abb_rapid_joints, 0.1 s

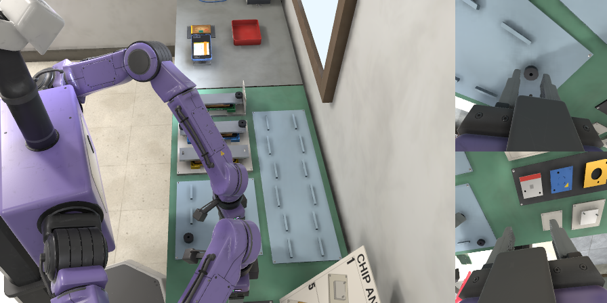R joints 155 96 36 133 -40 -128 103, 353 -347 981, 0 0 -100, -28 -96 0, 63. L joints 120 -19 49 81 -26 -62 94, 419 -124 861, -1 0 -100, 11 -99 -1, 37. Torso joints 724. Base. Camera 213 -705 1879, 22 62 -76, 94 -34 0
T_ROB_R: MoveAbsJ [155.4,96.3,36.2,133.2,-40.2,-128.3,102.6], vmax, fine, tool0;
T_ROB_R: g_MoveTo 63.4;
T_ROB_L: MoveAbsJ [119.9,-18.6,48.5,80.7,-26.0,-62.0,94.0], vmax, fine, tool0;
T_ROB_L: g_MoveTo 37.5;
Set_torso [724.4];
Set_base [0.0,0.0,0.0];

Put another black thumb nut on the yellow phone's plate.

T_ROB_R: MoveAbsJ [155.3,96.4,36.0,133.2,-40.5,-128.1,102.4], vmax, fine, tool0;
T_ROB_L: MoveAbsJ [119.2,-18.3,48.7,80.7,-27.3,-61.7,94.4], vmax, fine, tool0;
Set_torso [725.7];
Set_base [-0.1,0.0,0.0];
